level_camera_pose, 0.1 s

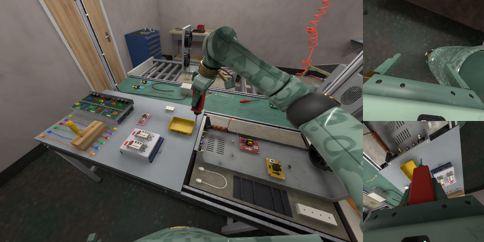R 65 292 414, -20 97 12, -53 0 -85, 42. L -327 799 -19, 9 92 37, 97 -1 -23, 110. Base. Head -2 45. Camera 1472, 0 71 71, 100 0 0
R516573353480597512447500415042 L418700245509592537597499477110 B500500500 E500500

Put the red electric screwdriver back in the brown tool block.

R516573353480597512447500415001 B501504501
